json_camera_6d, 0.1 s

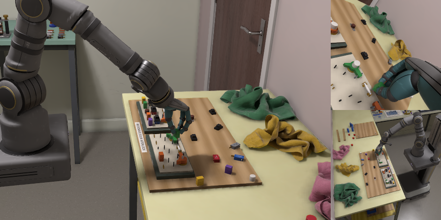R 32 56 1233, -2 90 43, 89 -19 42, 7, tips 12 30 104, 18 49 105, 3 50 105. Base. Camera 676, 4 -90 -43
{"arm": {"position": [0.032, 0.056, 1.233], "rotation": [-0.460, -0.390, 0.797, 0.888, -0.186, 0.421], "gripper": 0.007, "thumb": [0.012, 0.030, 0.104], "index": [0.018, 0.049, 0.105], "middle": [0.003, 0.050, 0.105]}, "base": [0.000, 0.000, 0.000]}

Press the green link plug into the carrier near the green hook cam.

{"arm": {"position": [-0.011, 0.050, 1.266], "rotation": [-0.289, -0.421, 0.860, 0.957, -0.115, 0.266], "gripper": 0.000, "thumb": [0.014, 0.049, 0.097], "index": [0.017, 0.035, 0.100], "middle": [0.003, 0.043, 0.102]}, "base": [0.000, 0.000, 0.000]}
